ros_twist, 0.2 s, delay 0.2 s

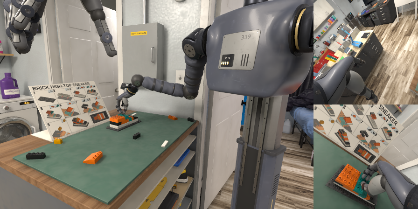R 247 -642 97, 0 0 -100, 43 -90 0, 8, tips 16 37 122, 23 60 124, 6 60 124, -10 40 65, -21 39 59. L 607 53 398, 0 0 -100, -100 0 0, 96, tips 15 12 123, 21 -106 124, 4 -106 125, -13 -107 122, -28 -104 102. Base. Camera 651 352 371, -54 -82 -21, -84 54 2

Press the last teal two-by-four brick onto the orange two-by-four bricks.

right_twist: {linear: {x: -0.004, y: 0.002, z: 0.004}, angular: {x: 0.00, y: 0.00, z: 0.00}}
right_gripper: {position: 0.016}
right_thumb: {thumb_x: -0.006, thumb_y: -0.068, thumb_z: 0.025}
right_index: {index_x: 0.008, index_y: 0.036, index_z: 0.014}
right_middle: {middle_x: 0.000, middle_y: 0.034, middle_z: 0.016}
right_ring: {ring_x: 0.000, ring_y: 0.001, ring_z: 0.012}
right_little: {little_x: -0.002, little_y: -0.002, little_z: 0.008}
left_twist: {linear: {x: 0.000, y: 0.000, z: 0.000}, angular: {x: 0.00, y: 0.00, z: 0.00}}
left_gripper: {position: 0.096}
left_thumb: {thumb_x: 0.000, thumb_y: 0.000, thumb_z: 0.000}
left_index: {index_x: 0.000, index_y: 0.000, index_z: 0.000}
left_middle: {middle_x: 0.000, middle_y: 0.000, middle_z: 0.000}
left_ring: {ring_x: 0.000, ring_y: 0.000, ring_z: 0.000}
left_little: {little_x: 0.000, little_y: 0.000, little_z: 0.000}
cmd_vel: {linear: {x: 0.000, y: 0.000}, angular: {z: 0.00}}
